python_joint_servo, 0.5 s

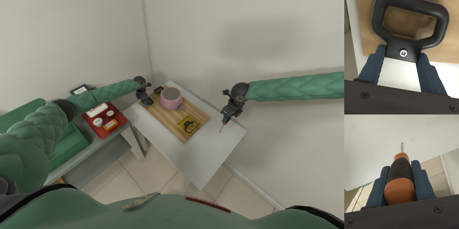R joints 94 54 -125 121 74 -62 -148, 609 -262 1003, 0 0 -100, 63 -78 0, 29. L joints 53 34 -75 66 -116 72 -16, 868 292 792, -1 1 -100, -75 -67 0, 45. Torso joints 912. Base. Head 5 53. Camera 140 5 1661, 58 5 -81, 8 -100 0
right.servo_j([1.632, 0.934, -2.175, 2.104, 1.292, -1.075, -2.588])
right.gripper.move(0.029)
left.servo_j([0.916, 0.592, -1.313, 1.155, -2.027, 1.250, -0.271])
left.gripper.move(0.045)
torso.move(0.912)
base.move(0.000, 0.000, 0.000)
head.move(0.082, 0.934)

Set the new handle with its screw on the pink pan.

right.gripper.move(0.000)
left.servo_j([0.977, 0.633, -1.299, 1.311, -2.017, 1.365, -0.313])
left.gripper.move(0.035)
head.move(0.080, 0.932)
